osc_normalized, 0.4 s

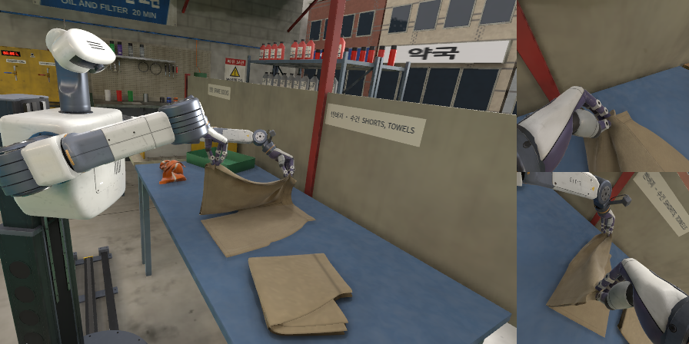R 393 269 267, 2 -3 -100, 86 51 0, 0, tips 14 38 125, 21 51 126, 2 49 126, -13 47 122, -27 49 110. L 701 474 170, 23 -57 -79, -92 -38 0, 0, tips 15 -38 125, 22 -52 126, 6 -52 127, -13 -47 121, -27 -49 110. Base. Camera 550 -807 580, 1 95 -30, 100 2 8

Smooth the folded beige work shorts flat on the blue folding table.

[-0.001, -0.004, -0.048, 0.000, 0.000, 0.000, 0.99, 0.000, 0.000, 0.000, 0.000, 0.000, 0.000, 0.000, 0.000, 0.000, 0.000, 0.000, 0.000, 0.000, 0.000, 0.000, 0.007, -0.013, -0.021, 0.010, 0.001, 0.000, 1.00, 0.000, 0.000, 0.000, 0.000, 0.000, 0.000, 0.000, 0.000, 0.000, 0.000, 0.000, 0.000, 0.000, 0.000, 0.000, 0.000, 0.000, 0.000]
